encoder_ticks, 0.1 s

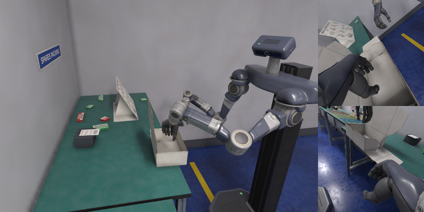R joints 63 27 -17 88 63 -114 -44, 386 -347 849, -13 42 -90, 85 52 12, 42, tips 15 19 124, 21 75 125, 4 76 125, -13 77 122, -27 79 109. L joints 11 76 -59 56 88 -81 -51, 574 -20 951, 2 0 -100, -2 100 0, 44, tips 15 -17 124, 21 -76 126, 4 -76 126, -13 -76 121, -28 -79 109. Torso joints 532. Base. Camera 863 977 1552, -19 -91 -38, -98 20 1
2767,2355,1849,3054,2770,753,1544,42,15,19,124,21,75,125,4,76,125,-13,77,122,-27,79,109,2169,2910,1377,2680,3047,1124,1470,44,15,-17,124,21,-76,126,4,-76,126,-13,-76,121,-28,-79,109,532,0,0,2048

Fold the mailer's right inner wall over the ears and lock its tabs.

2785,2353,1845,3047,2781,734,1539,44,15,17,124,21,76,125,4,76,125,-13,77,122,-27,78,109,2156,2913,1378,2666,3047,1124,1480,44,15,-17,124,21,-76,126,4,-76,126,-13,-76,121,-28,-78,109,532,0,0,2048
